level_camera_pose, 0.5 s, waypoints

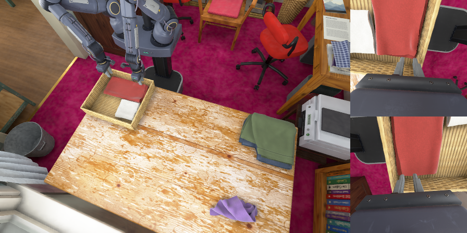R -502 963 776, 0 100 -2, -29 -2 -96, 23. L -272 967 707, -1 100 -1, 29 1 96, 23. Base. Camera 1837, -4 91 41, 100 4 0
R374741444500600498471498404023 L432742427499600499529501596023 B500500500

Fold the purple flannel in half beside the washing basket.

R375722438497600491469490405023 L431723420497600492531509595023
